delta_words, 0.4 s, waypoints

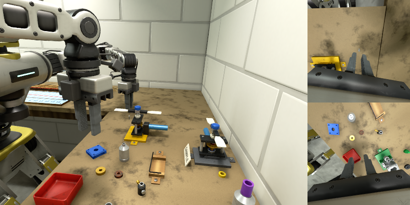R -141 188 356, 0 100 0, 89 0 -46, 29. L -108 289 769, 0 100 0, 36 0 93, 15. Base. Camera 1210, 1 33 94, 100 -3 0

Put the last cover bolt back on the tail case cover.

R right 0 L down 43 away 1 tipaway 0
